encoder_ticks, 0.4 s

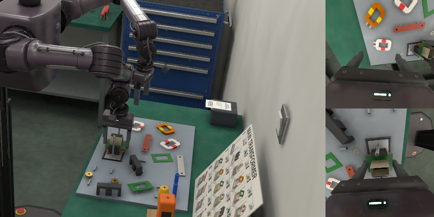R joints 98 7 -119 102 -61 1 93, 382 5 48, 0 -1 -100, -100 -1 0, 75. L joints 112 49 -119 114 -73 8 -40, 436 216 147, 0 0 -100, -22 -97 0, 95. Torso joints 741. Base. Camera 618 -1462 975, -5 89 -46, 99 11 12
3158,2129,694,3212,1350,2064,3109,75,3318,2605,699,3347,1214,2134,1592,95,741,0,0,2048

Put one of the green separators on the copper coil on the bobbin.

3157,2129,693,3211,1350,2065,3108,90,3235,2583,676,3319,1277,2066,1587,100,740,0,0,2048
